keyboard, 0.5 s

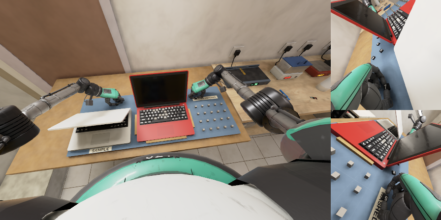R 201 602 471, 1 100 0, -99 1 -12, 11, tips 18 28 107, 18 63 108, 6 44 65, -10 41 58, -22 41 52. L -310 603 422, -1 100 0, -94 -1 -35, 6, tips 17 -31 106, 18 -60 107, 7 -44 73, -10 -40 65, -21 -39 59. Base. Head -7 58. Camera 1464, 0 85 53, 100 0 0

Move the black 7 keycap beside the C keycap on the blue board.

R> d1 r17 i3 e12 z5 thumb -1 0 0 index -1 2 0 middle 0 0 7 ring 0 -1 5 little 0 -1 6 L> d1 x6 thumb 0 -1 0 index 1 1 0 middle 0 0 -4 ring 0 0 -4 little 0 0 -3
